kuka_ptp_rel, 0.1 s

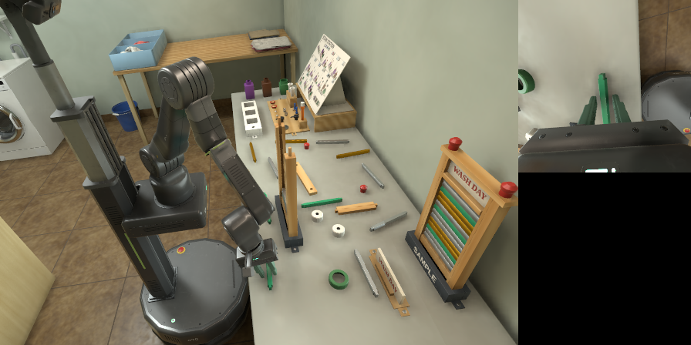R joints 49 47 92 20 33 -151, 374 -398 20, 26 -2 -97, -96 7 -26, 28. Torso joints 444. Base. Camera 361 -923 814, 3 79 -62, 99 -11 -9

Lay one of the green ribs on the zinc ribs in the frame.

PTP_REL {A1 0.02, A2 -0.01, A3 -0.03, A4 -0.08, A5 0.12, A6 0.08}
